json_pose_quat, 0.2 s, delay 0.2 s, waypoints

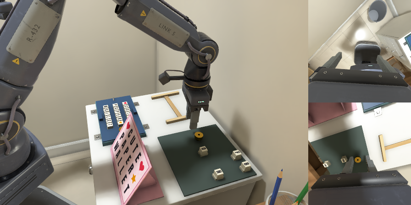R 409 -533 800, -1 0 -100, 84 55 0, 37. L 368 167 958, 0 0 -100, 0 -100 0, 110. Base. Camera -94 -667 1226, 72 37 -58, 46 -89 -1
{"right": {"position": [0.409, -0.533, 0.800], "rotation": [0.004, -0.477, -0.879, 0.000], "gripper": 0.037}, "left": {"position": [0.368, 0.167, 0.958], "rotation": [0.000, -1.000, 0.000, 0.001], "gripper": 0.110}, "base": [0.000, 0.000, 0.000]}

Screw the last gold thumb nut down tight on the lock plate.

{"right": {"position": [0.415, -0.556, 0.787], "rotation": [0.001, -0.336, -0.942, -0.001]}, "base": [0.000, 0.000, 0.001]}
